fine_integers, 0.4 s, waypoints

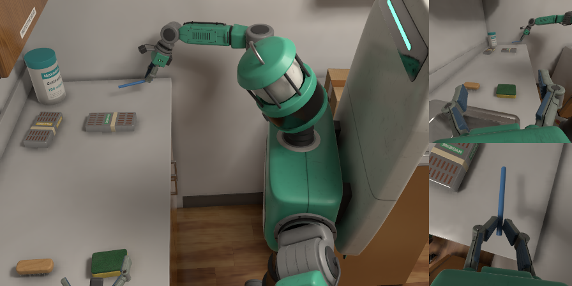R 580 -664 89, 48 16 -86, 30 -95 -1, 12. L 467 294 221, 39 -91 -17, -90 -41 14, 116. Base. Camera 152 808 1061, 8 -75 -66, -99 -11 0
57964,-66399,8902,-29155,-4500,-7857,1168,46674,29403,22059,16908,-9517,13026,11600,0,0,0

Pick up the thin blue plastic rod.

59065,-62042,11157,-29946,-3613,-6336,0,46718,29431,22017,16906,-9511,13032,11600,-18,-1,-5
